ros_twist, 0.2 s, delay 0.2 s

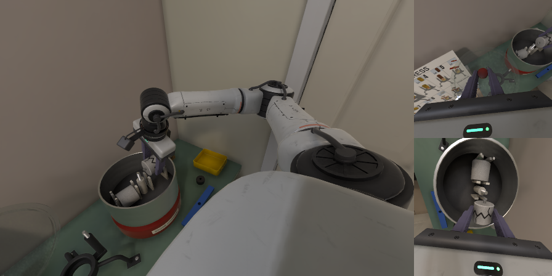R 479 -324 187, 34 -6 -94, 92 -18 34, 55. L 471 46 317, 54 -26 -80, -43 -90 0, 28. Base. Camera 115 -75 597, 41 -68 -60, -86 -52 0

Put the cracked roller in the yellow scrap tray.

right_twist: {linear: {x: -0.051, y: -0.195, z: 0.058}, angular: {x: 0.01, y: -0.03, z: 0.09}}
right_gripper: {position: 0.045}
left_twist: {linear: {x: 0.000, y: 0.000, z: 0.000}, angular: {x: 0.00, y: 0.00, z: 0.00}}
left_gripper: {position: 0.000}
cmd_vel: {linear: {x: 0.000, y: 0.000}, angular: {z: 0.00}}
